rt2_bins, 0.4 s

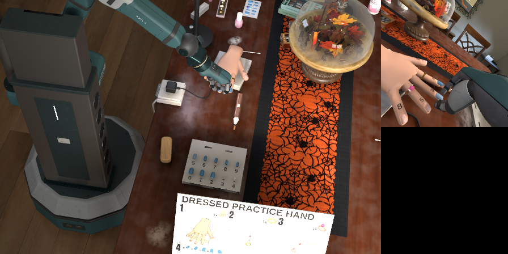R -7 -556 75, 7 -3 -100, -26 -97 1, 10, tips 15 29 125, 15 64 126, 7 44 73. Base. Camera -1273 -609 1615, 58 7 -81, 15 -99 2

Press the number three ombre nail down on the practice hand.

0 130 128 135 128 128 128 230 128 128 128 128 127 128 128 128 128 128 128 128
